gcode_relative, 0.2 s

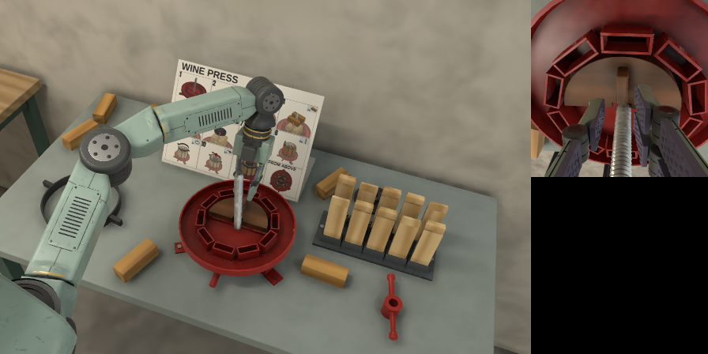R 802 -64 150, -28 0 -96, 19 -98 -5, 26. Base. Camera 61 -475 1068, 63 30 -72, 49 -87 6

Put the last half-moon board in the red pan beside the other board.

G91 G1 X-12.0 Y28.8 Z1.5 A-0.7 B-1.1 C2.7 S32.5
